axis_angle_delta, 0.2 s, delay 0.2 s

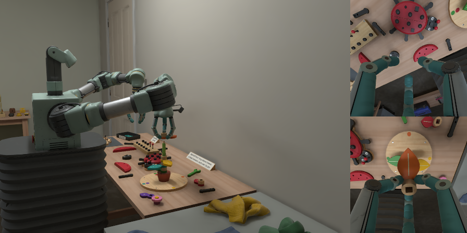R 471 -139 227, -1 0 -100, -47 -89 0, 24, tips 0 -19 146, 18 10 146, -17 10 146. L 453 184 246, -1 0 -100, 2 -100 0, 43, tips 0 29 146, 25 -15 146, -25 -14 146. Base. Camera -66 -1413 549, 42 89 -17, 91 -42 1

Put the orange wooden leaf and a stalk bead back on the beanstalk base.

right position: -0.1 0.0 -1.3; rotation: 0.00 0.04 -1.00 1.5; gripper: 0.9; thumb: 0.0 1.2 -0.6; index: -1.7 -1.0 -0.9; middle: 1.7 -0.9 -0.9
left position: 0.0 0.0 0.0; rotation: 0.02 -0.09 1.00 0.1; thumb: 0.0 -0.1 0.0; index: 0.0 0.0 0.0; middle: 0.0 0.0 0.0
